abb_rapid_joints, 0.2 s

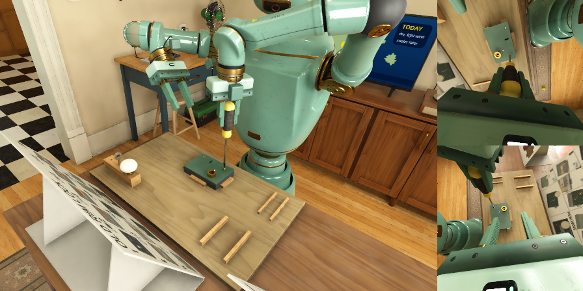R joints 111 47 -84 113 -88 66 -46, 474 -57 239, 14 68 -72, 98 0 19, 46. L joints 146 18 -119 107 153 -83 157, 421 61 211, 0 0 -100, -88 47 0, 29. Torso joints 234. Base. Camera 938 426 551, -66 -50 -56, -62 78 4
T_ROB_R: MoveAbsJ [111.3,46.7,-84.1,113.3,-88.1,66.0,-46.4], vmax, fine, tool0;
T_ROB_R: g_MoveTo 46.1;
T_ROB_L: MoveAbsJ [146.0,18.2,-118.6,106.8,152.7,-83.4,156.5], vmax, fine, tool0;
T_ROB_L: g_MoveTo 29.2;
Set_torso [233.7];
Set_base [0.0,0.0,0.0];

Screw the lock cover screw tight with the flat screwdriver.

T_ROB_L: MoveAbsJ [146.0,18.2,-118.6,107.2,152.5,-83.1,156.7], vmax, fine, tool0;
T_ROB_L: g_MoveTo 0.4;
Set_base [-0.1,0.0,0.0];
